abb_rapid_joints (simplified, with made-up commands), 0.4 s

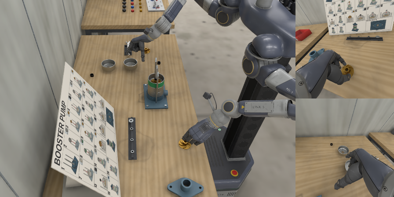R joints 47 98 -107 104 49 -60 120, 562 -188 137, 24 31 -92, 79 -61 0, 67, tips 15 -10 124, 15 101 125, 6 43 74, -10 40 66, -22 39 60. L joints 105 90 -133 132 7 -37 114, 339 314 55, 22 -32 -92, -82 -57 1, 19, tips 15 -23 125, 15 -70 125, 6 -44 74, -10 -40 66, -21 -39 59. Torso joints 549. Base. Camera 586 985 959, -6 -71 -70, -100 7 2
T_ROB_R: MoveAbsJ [47.0,98.1,-106.7,104.3,48.8,-60.3,120.0], v10, fine, tool0;
T_ROB_R: g_MoveTo 66.6;
T_ROB_R: Set_thumb [15.2,-9.8,123.8];
T_ROB_R: Set_index [15.2,100.6,125.4];
T_ROB_R: Set_middle [6.4,43.1,74.1];
T_ROB_R: Set_ring [-9.6,40.2,66.0];
T_ROB_R: Set_little [-21.5,38.7,59.6];
T_ROB_L: MoveAbsJ [105.3,89.9,-133.2,132.2,7.4,-37.1,114.0], v10, fine, tool0;
T_ROB_L: g_MoveTo 19.1;
T_ROB_L: Set_thumb [14.7,-22.7,124.5];
T_ROB_L: Set_index [15.2,-70.1,125.3];
T_ROB_L: Set_middle [6.5,-43.5,74.2];
T_ROB_L: Set_ring [-9.9,-40.0,66.2];
T_ROB_L: Set_little [-21.4,-39.3,59.4];
Set_torso [549.5];
Set_base [0.0,0.0,0.0];

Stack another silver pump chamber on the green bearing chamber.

T_ROB_R: MoveAbsJ [55.8,92.4,-114.4,96.2,44.3,-41.3,108.0], v300, fine, tool0;
T_ROB_R: g_MoveTo 66.5;
T_ROB_R: Set_thumb [15.3,-9.5,123.9];
T_ROB_R: Set_index [15.2,103.6,124.3];
T_ROB_R: Set_middle [6.5,43.1,74.2];
T_ROB_R: Set_ring [-9.7,40.3,65.4];
T_ROB_R: Set_little [-21.2,38.7,59.1];
T_ROB_L: MoveAbsJ [105.4,89.3,-133.6,131.9,6.9,-37.1,113.9], v10, fine, tool0;
T_ROB_L: g_MoveTo 18.9;
T_ROB_L: Set_thumb [14.9,-22.3,124.3];
T_ROB_L: Set_index [15.0,-70.4,125.3];
T_ROB_L: Set_middle [6.4,-43.1,73.9];
T_ROB_L: Set_ring [-10.2,-40.0,65.6];
T_ROB_L: Set_little [-21.2,-39.3,59.4];
Set_torso [552.2];
